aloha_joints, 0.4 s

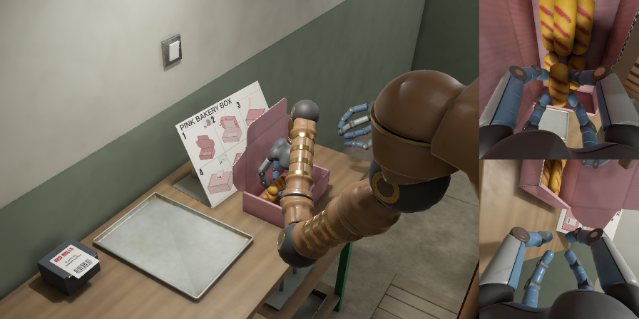R joints 84 41 -86 104 75 -57 4, 723 -300 1001, 57 60 -56, 79 -20 58, 42, tips 0 -31 179, 30 0 179, 0 30 179, -30 0 179. L joints 4 30 -41 93 7 -112 104, 689 14 935, 19 13 -97, -37 -91 -20, 56, tips 0 38 179, 39 0 179, 0 -38 178, -39 0 179. Torso joints 461. Base. Camera -320 846 1936, 68 -46 -57, -56 -83 0
[0.068, 0.528, -0.714, 1.632, 0.126, -1.950, 1.811, 0.29, 0.000, 0.038, 0.179, 0.039, 0.000, 0.179, 0.000, -0.038, 0.178, -0.039, 0.000, 0.179, 1.464, 0.707, -1.504, 1.810, 1.317, -0.992, 0.073, 0.21, 0.000, -0.031, 0.179, 0.030, 0.000, 0.179, 0.000, 0.030, 0.179, -0.030, 0.000, 0.179, 0.461, 0.000, 0.000, 0.000]

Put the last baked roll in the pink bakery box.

[0.044, 0.560, -0.634, 1.470, 0.268, -1.928, 1.772, 0.28, 0.000, 0.037, 0.179, 0.039, 0.000, 0.179, 0.000, -0.038, 0.178, -0.038, 0.000, 0.179, 1.466, 0.707, -1.505, 1.812, 1.318, -0.993, 0.073, 0.21, 0.000, -0.031, 0.178, 0.030, 0.000, 0.179, 0.000, 0.030, 0.179, -0.030, 0.000, 0.179, 0.461, 0.000, 0.000, 0.000]
